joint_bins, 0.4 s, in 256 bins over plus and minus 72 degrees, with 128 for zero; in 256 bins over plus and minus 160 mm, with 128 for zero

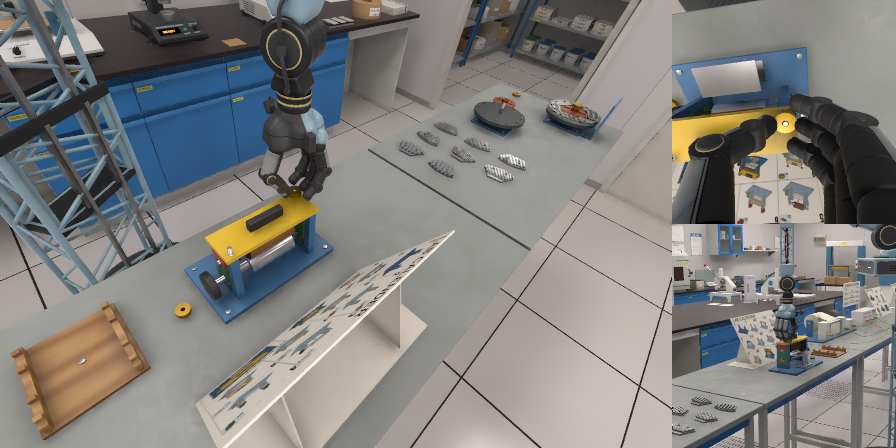R joints 4 57 -1 123 -1 0 -50, 543 -46 182, 0 -1 -100, 69 72 -1, 20, tips 0 -20 174, 30 14 176, 0 23 178, -30 15 176. Torso joints 884. Camera 700 -562 626, -8 70 -71, 97 21 9

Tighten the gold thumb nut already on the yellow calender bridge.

128 128 128 127 167 129 170 10 128 128 128 128 128 128 128 128 128 128 128 128 128
